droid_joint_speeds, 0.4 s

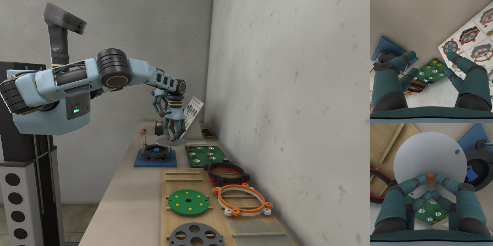R joints 112 0 -117 66 -58 76 98, 516 29 155, 1 0 -100, -76 65 -1, 11, tips 19 -15 130, 19 13 131, -19 5 130, -19 -5 130. L joints 109 89 -93 107 -80 91 67, 435 410 213, 19 -17 -97, 66 75 0, 53, tips 18 35 131, 19 -35 131, -19 -34 131, -19 34 131. Torso joints 702. Base. Camera 535 -846 422, 3 97 -23, 100 -2 5

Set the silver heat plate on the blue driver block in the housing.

[-0.03, -0.49, 0.10, -0.14, 0.04, -0.03, 0.37, 1.00, 0.000, 0.000, 0.000, 0.000, 0.000, 0.000, 0.000, 0.000, 0.000, 0.000, 0.000, 0.000, 0.00, 0.00, 0.00, 0.00, 0.00, 0.00, 0.00, 0.53, 0.000, 0.000, 0.000, 0.000, 0.000, 0.000, 0.000, 0.000, 0.000, 0.000, 0.000, 0.000, 0.000, 0.000, 0.000, 0.000]
